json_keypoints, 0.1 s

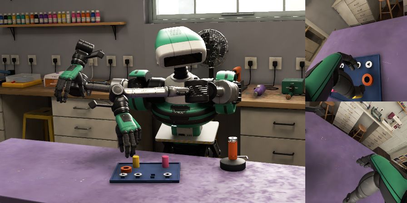R 445 -366 1061, 0 0 -100, 96 -29 0, 96, tips 15 -12 123, 21 106 124, 4 106 125, -13 107 122, -28 104 102. L 636 -79 903, 0 0 -100, -74 -67 0, 50, tips 15 -15 124, 24 -80 125, 6 -79 125, -10 -40 66, -22 -39 60. Base. Camera 2161 485 1401, -94 -28 -19, -28 96 -3
{"right": {"points": [444.8, -366.6, 1180.5, 389.2, -349.4, 1060.6, 500.1, -383.3, 1060.5], "thumb": [15.0, -12.0, 123.1], "index": [21.1, 105.6, 124.2], "middle": [4.0, 106.3, 125.3], "ring": [-12.5, 106.7, 121.6], "little": [-28.1, 104.4, 102.2]}, "left": {"points": [636.5, -78.7, 1023.2, 610.7, -102.4, 903.2, 662.2, -55.5, 903.1], "thumb": [15.4, -14.8, 124.1], "index": [23.6, -79.9, 125.4], "middle": [5.8, -79.3, 125.3], "ring": [-9.8, -40.3, 66.3], "little": [-21.6, -39.0, 59.8]}, "base": [0.0, 0.0, 0.000]}

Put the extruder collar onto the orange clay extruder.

{"right": {"points": [444.7, -365.8, 1180.9, 389.1, -348.7, 1061.0, 500.1, -382.5, 1060.8]}, "left": {"points": [636.0, -78.5, 1015.7, 611.0, -102.6, 895.7, 662.3, -55.7, 895.8], "thumb": [15.5, -14.7, 124.1], "index": [23.7, -79.4, 125.4], "middle": [5.9, -79.0, 125.2], "ring": [-9.8, -40.3, 66.4], "little": [-21.4, -39.4, 59.6]}, "base": [0.0, 0.1, 0.000]}
